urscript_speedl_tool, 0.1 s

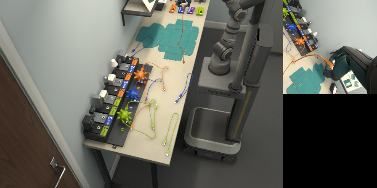R 181 955 1452, 3 97 25, -99 0 12, 5, tips 15 26 91, 15 50 92, 5 37 52. Base. Camera 1491, -5 77 64, 100 7 0

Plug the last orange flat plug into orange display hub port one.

speedl(in_tool([0.005, -0.002, -0.002, 0.00, 0.00, 0.00]), a=5)
rq_move(255)
set_thumb([0.000, 0.000, 0.000])
set_index([0.000, 0.000, 0.000])
set_middle([0.000, 0.000, 0.000])
set_base([0.001, -0.068, 0.00])
